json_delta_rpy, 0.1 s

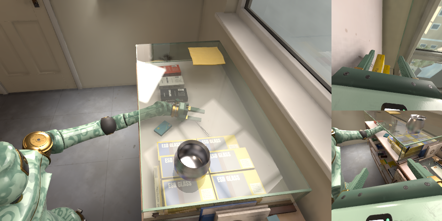R 422 -202 971, 44 80 -40, 90 -35 28, 110. L 927 398 823, 96 -27 -9, 5 -15 99, 66. Camera 653 -276 1606, 9 68 -73, 99 -12 1

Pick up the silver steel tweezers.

{"left": {"position": {"x": 3.4, "y": -7.4, "z": 0.0}, "rotation": {"roll": 0.0, "pitch": 0.1, "yaw": -0.4}}}
